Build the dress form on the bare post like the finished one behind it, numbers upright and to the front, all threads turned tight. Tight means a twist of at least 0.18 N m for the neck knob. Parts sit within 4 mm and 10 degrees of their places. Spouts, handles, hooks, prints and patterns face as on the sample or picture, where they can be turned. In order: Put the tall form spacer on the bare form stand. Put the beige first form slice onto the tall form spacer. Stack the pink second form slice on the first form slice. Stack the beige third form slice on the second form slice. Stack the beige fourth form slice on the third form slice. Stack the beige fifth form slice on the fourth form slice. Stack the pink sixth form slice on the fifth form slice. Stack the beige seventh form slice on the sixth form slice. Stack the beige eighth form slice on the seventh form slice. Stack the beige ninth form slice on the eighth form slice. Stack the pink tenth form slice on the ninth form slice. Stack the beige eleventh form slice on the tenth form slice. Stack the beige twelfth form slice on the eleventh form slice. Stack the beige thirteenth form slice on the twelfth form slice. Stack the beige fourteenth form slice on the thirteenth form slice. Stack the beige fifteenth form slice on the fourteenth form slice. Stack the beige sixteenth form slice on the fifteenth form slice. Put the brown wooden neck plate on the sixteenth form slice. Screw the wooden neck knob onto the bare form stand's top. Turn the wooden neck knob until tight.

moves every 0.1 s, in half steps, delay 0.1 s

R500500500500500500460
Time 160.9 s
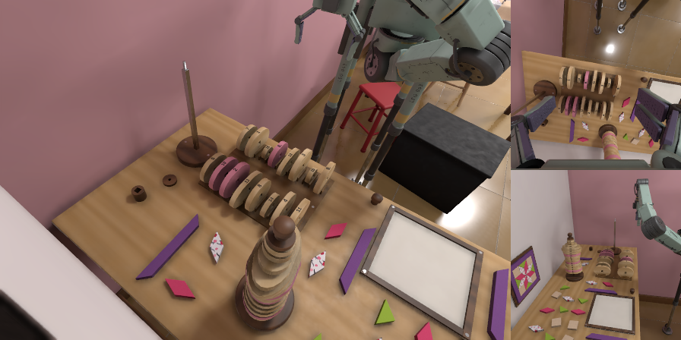C549 R547575417500600500590500457120e619558385

R499500501506500500460
R497498503514500496460
R494498503525500496460
R493496505534498495460
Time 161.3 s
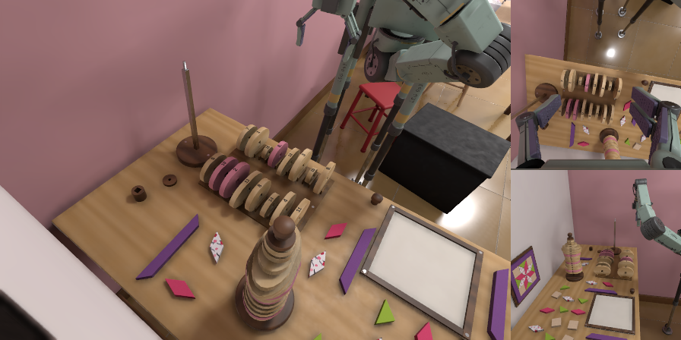C549 R546575418501600506590501457104e618559384

R490496505542496498461
R489496506547496499500
R485496505550496502500
R483494504554492503500e500556476
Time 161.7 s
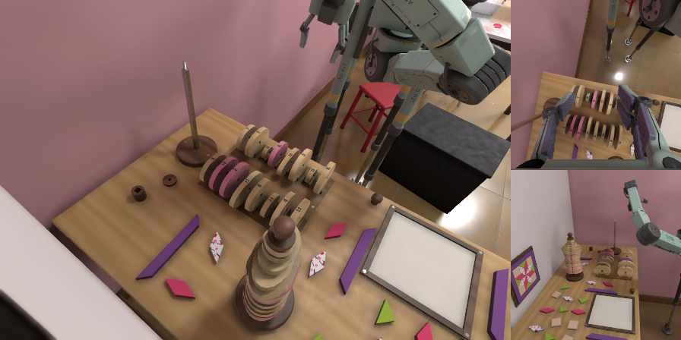C549 R544574419502593536591513461067e616566380

R480494504558490504500e506564476
R478494504558488507500
R475494501559486510500
R473492500560482511500
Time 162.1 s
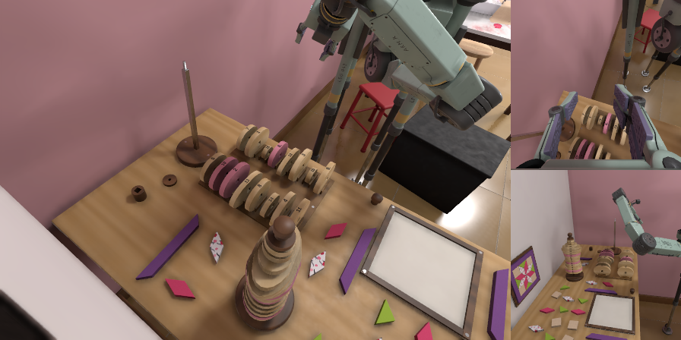C549 R540573420495572570593529477060e616579375

R470494497559480513500
R466496496557478514500
R463496493555476514500e524596495
R461498492552474514500e526596502
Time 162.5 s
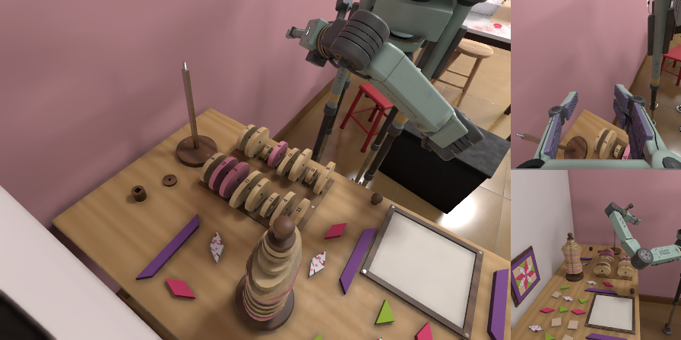C549 R533572419478537590591542505060e619599372

R458500489550470516500e530604508
R457502485548468516500e528602514
R454506482546466515500e525600520
R452510481543464515500e524592524
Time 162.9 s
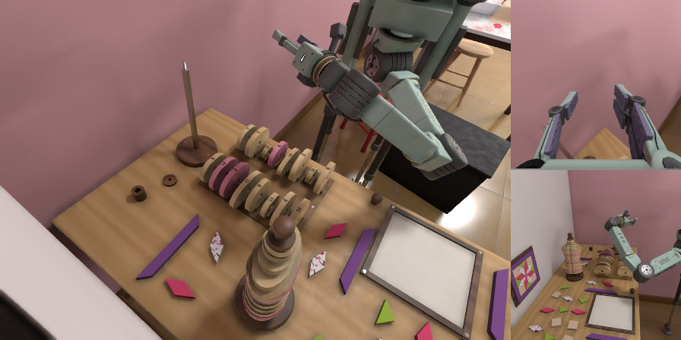C549 R525572417457501590582543538060e625619373

R449514478540462512500e523590529
R449516476537460509500
R448520474533458508500
R445524472530456506500
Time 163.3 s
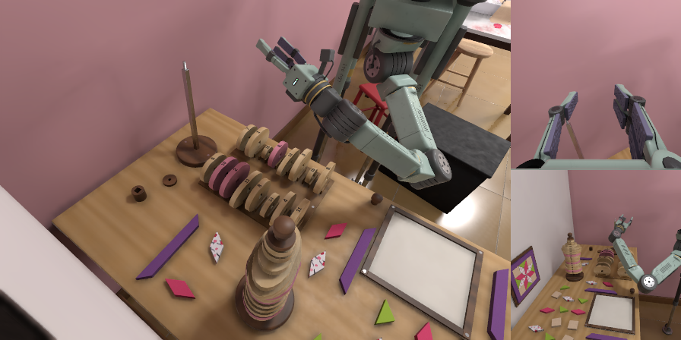C549 R514574412436473572564534569060e629637378

R440530470527456503500
R440534468526456502500
R437538468523456499500
R436544466519454493500
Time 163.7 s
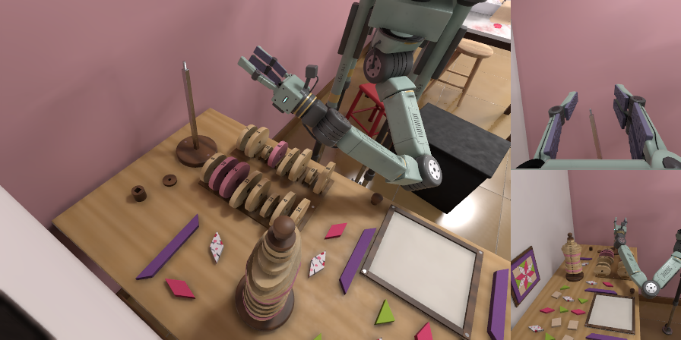C549 R502581406419460543538519590060e631648384

R435548465517456491500
R434552462515456489500
R429558463514456488500
R426564463513456482500e458430462
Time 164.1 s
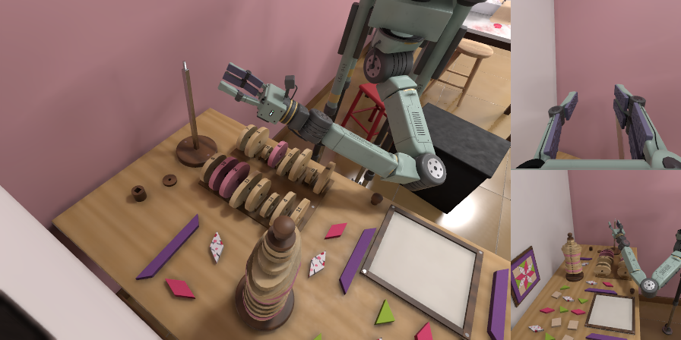C549 R489590398408462511509506599060e630645382

R424568461513458480500e440430465
R420572463513460477500
R419574464513462474500
R417576463513462471500
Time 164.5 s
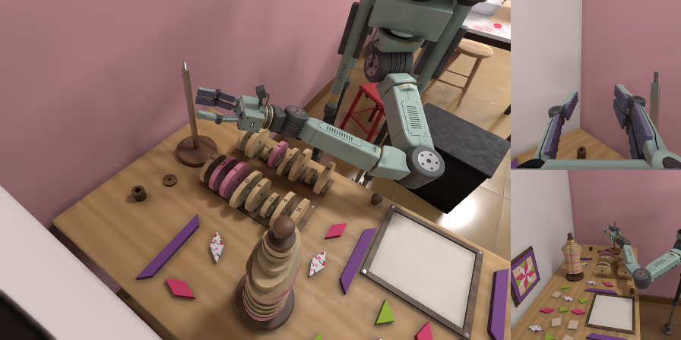C549 R473604391405474481481497598060e619633376

R416578465512466465500
R415580466515468460500
R419580467518474457500
R421580469518478454500
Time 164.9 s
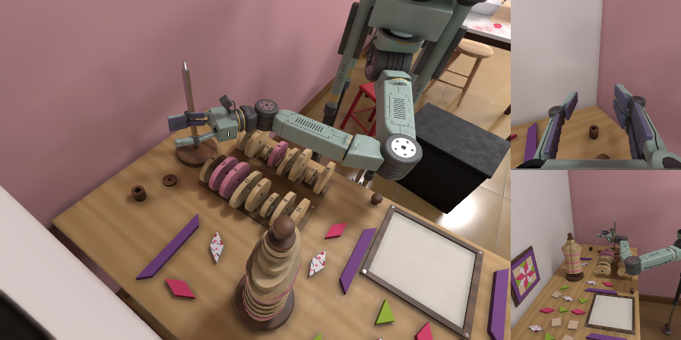C549 R457621383409501458458495591060e598622374

R425578470519484452500
R428574475519490452500
R437572478520496454500
R444572482522500455500
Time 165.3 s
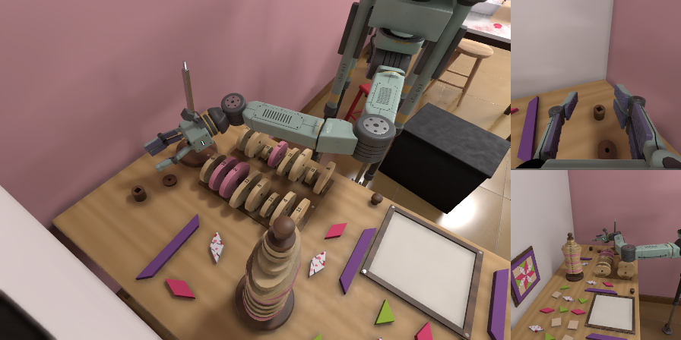C549 R442638378420534451448500585060e579611378

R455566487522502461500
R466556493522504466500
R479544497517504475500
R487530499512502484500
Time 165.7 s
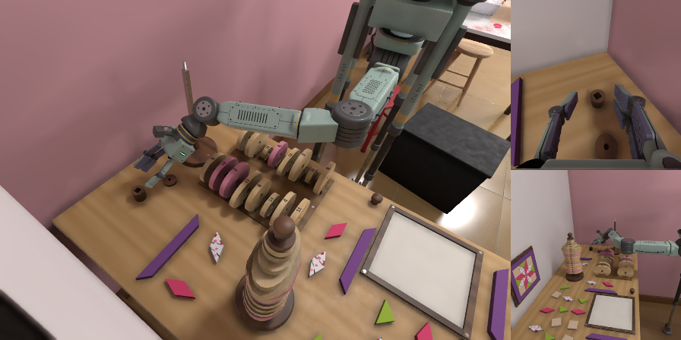C549 R434651375432561459449501586060e565606385

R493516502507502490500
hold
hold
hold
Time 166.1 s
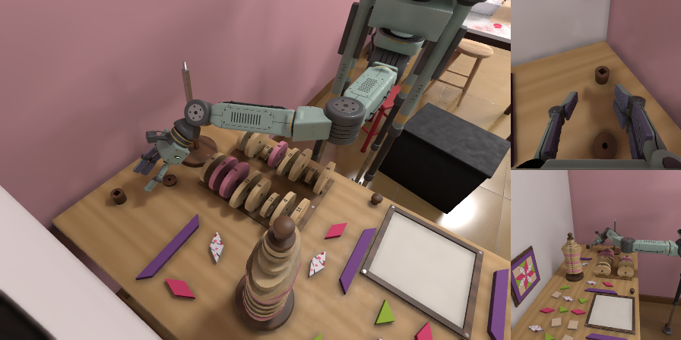C549 R433655375436567463450500587060e561606387

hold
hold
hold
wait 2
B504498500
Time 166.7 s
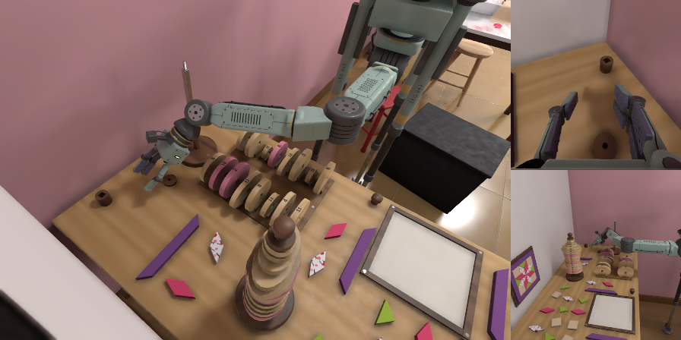C549 R433654375436567463450500587060e561605387

B514492500
B528484500
B538478501
R497506497 B539478501
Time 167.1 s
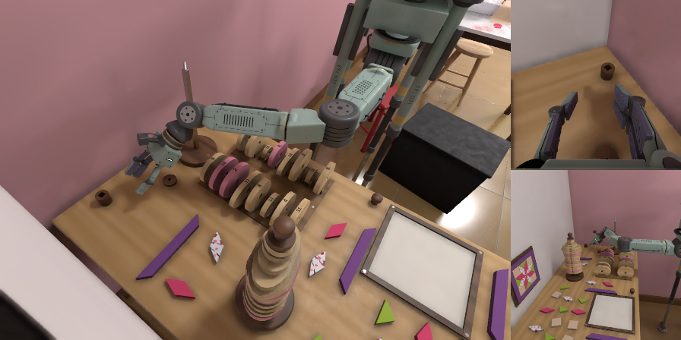C549 R426654370436567463450500587060e557605384

B530483500
B515492500
R503494503
hold
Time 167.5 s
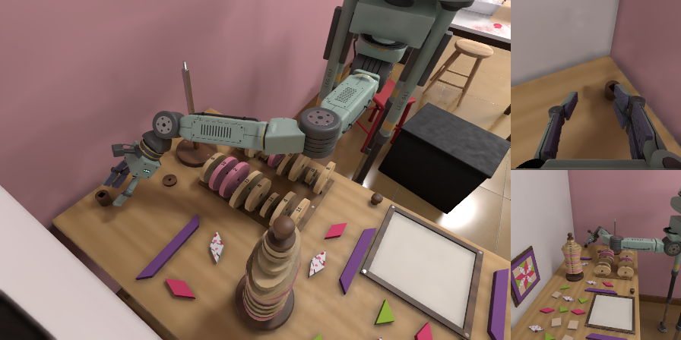C549 R416655363436567463450500587060e545606376

hold
hold
hold
hold
R492494506
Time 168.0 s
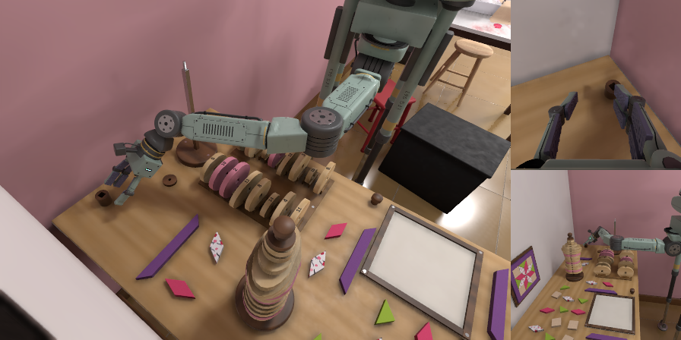C549 R417654363436567463450500586060e545606376

R484492515
R478492524
R479498529
R480504525
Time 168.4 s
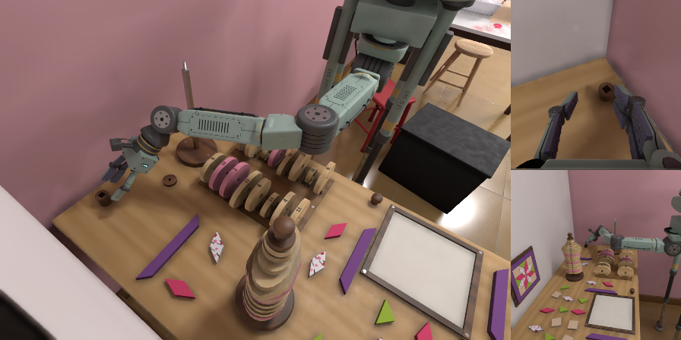C549 R413653366436567463450500587060e543605378

R481508524
R484506512
R486504504
R491502498
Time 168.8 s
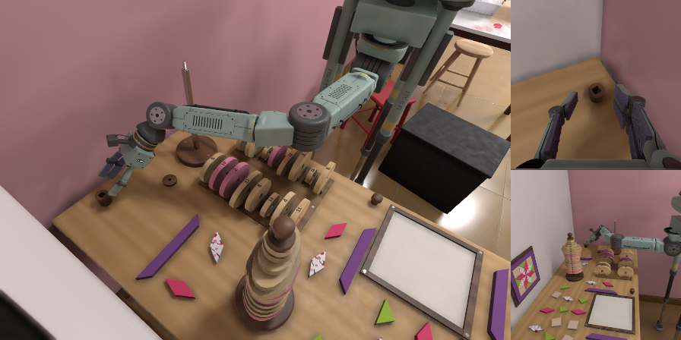C549 R410654370436567462450500586060e539606381

hold
hold
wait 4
R494508497500500500494
R490518493500500500488
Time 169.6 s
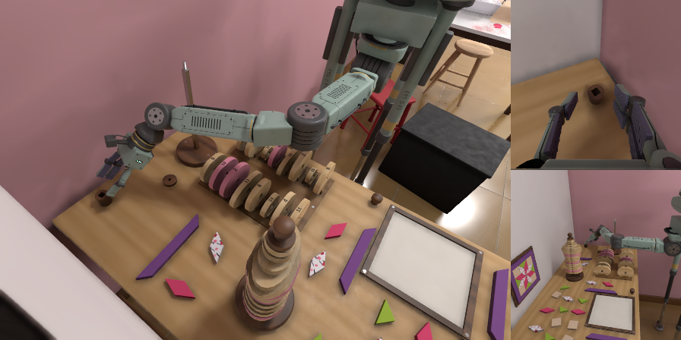C549 R409655370436567463450500586060e538606382

R483530490
R480534487500500500490
R478536488
R481532491
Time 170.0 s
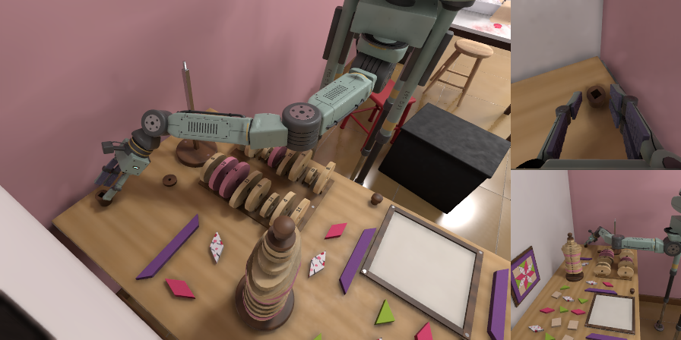C549 R406660368436567463450500586046e535610384

R485522492
R491514495
R497506497
hold
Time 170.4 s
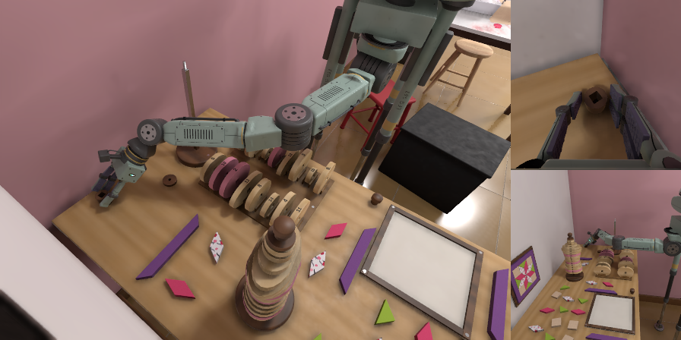C549 R403665366436567463450500586046e532613388

R500500500
R500500500500500500478
hold
R500500500
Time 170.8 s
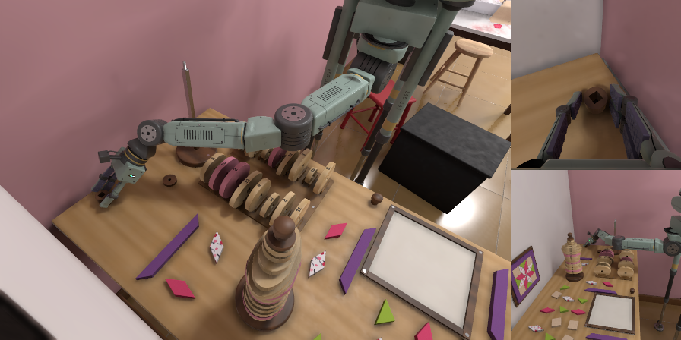C549 R403665366436567463450500587044e532613388

hold
hold
hold
hold
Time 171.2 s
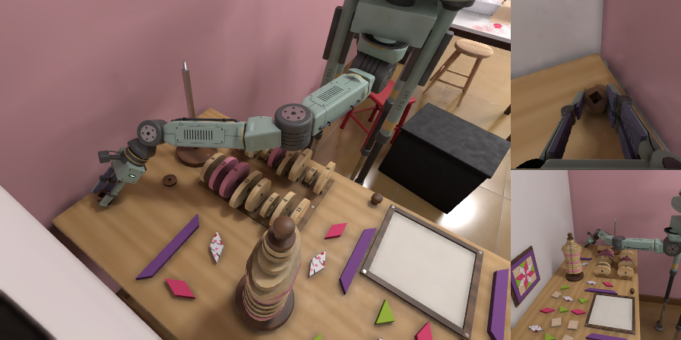C549 R403665366436567463450500587035e532613388

hold
hold
hold
R500492500
R500480500
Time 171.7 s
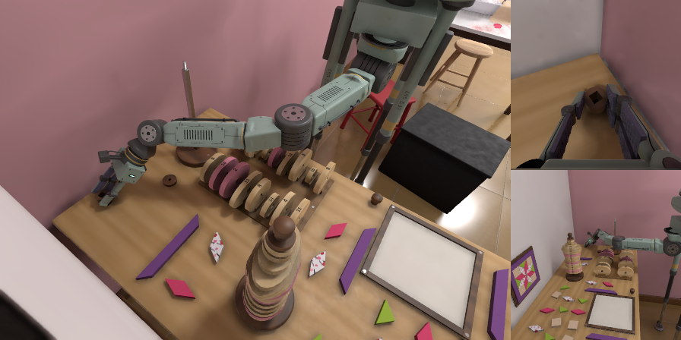C549 R403665366436567463450500587035e532613388

R500464500
R501452501e505470494
R510434501500502500500e515458484
R523416502
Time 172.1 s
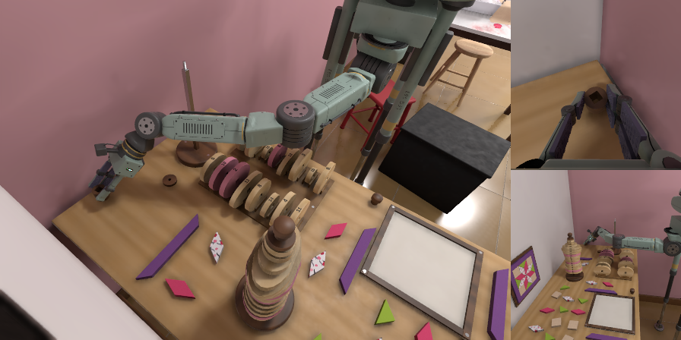C549 R403657366436567463450500587035e532610387

R534402501500504500500
R543390504500506500500
R551386503501506499500
R555382504501508499500e554434468
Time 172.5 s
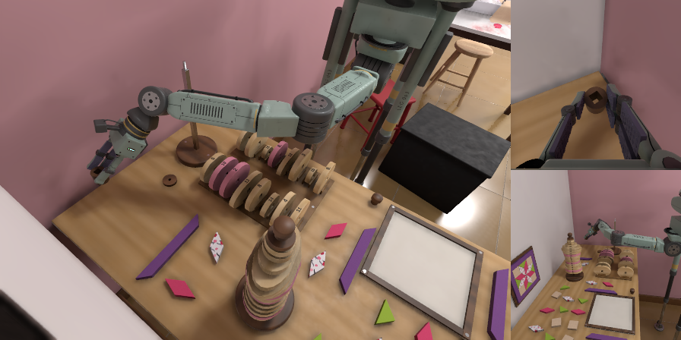C549 R410637367434567465453500588035e539599381

R557380506501508499500e554432473
R558380504500508500500e553436478
R558384504501508499500e550444483
R558384504501508499500e552446488
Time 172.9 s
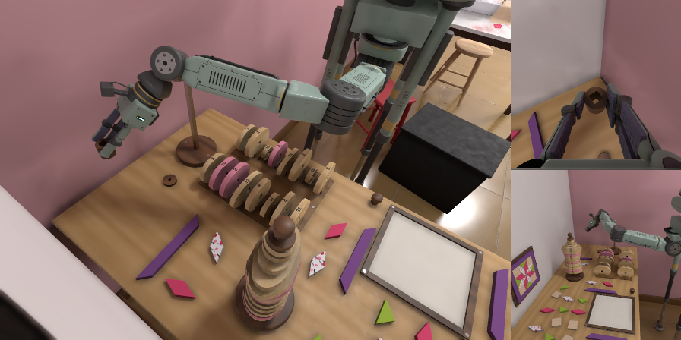C549 R422612368433567468458500591035e550586375

R560384506500508500500e546450491
R563384505500508500500e548448495
R558390504500506500500e544450499
R554398506499506499500e531468498
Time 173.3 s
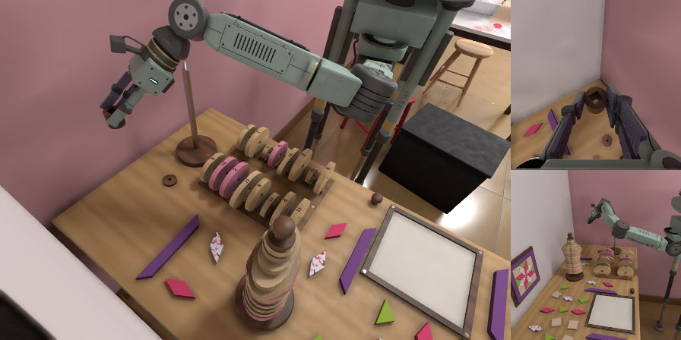C549 R435589369431567472463500593035e561576373

R545412503499506499500e517488496
R538432502501504499500
R525458499
R513476501
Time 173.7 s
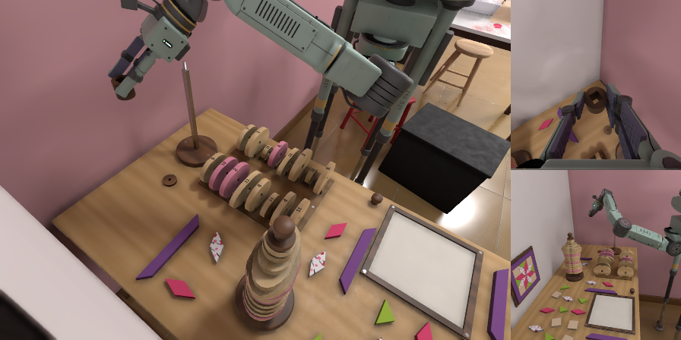C549 R444573370431567474466501594035e566571372

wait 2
R500500500
hold
B499500500
B492499500
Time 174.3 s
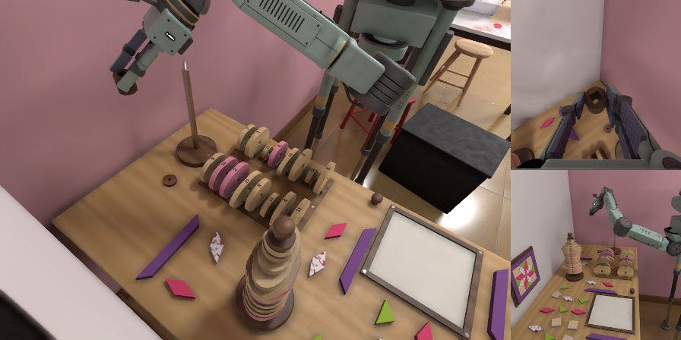C549 R445571370431568474465501594035e567570372

R500500500 B479498500
B465496500
R502496504499500501500 B451494500
B442493500
